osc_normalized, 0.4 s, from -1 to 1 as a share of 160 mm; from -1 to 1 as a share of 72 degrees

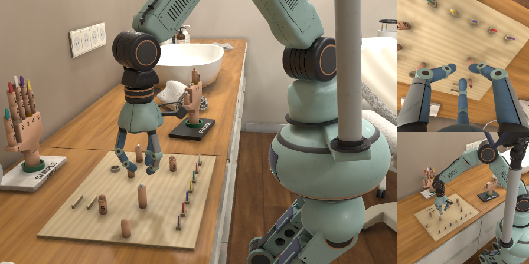R 367 341 101, 0 0 -100, 19 98 0, 30, tips 0 -23 146, 20 12 147, -20 11 146. Base. Camera 150 1108 482, 12 -93 -36, -99 -12 -1

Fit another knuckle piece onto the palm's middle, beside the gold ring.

[0.013, 0.129, -0.063, 0.000, 0.000, 0.000, 0.58, 0.000, 0.000, 0.000, 0.000, 0.000, 0.000, 0.000, 0.000, 0.000, 0.000, 0.000, 0.000]
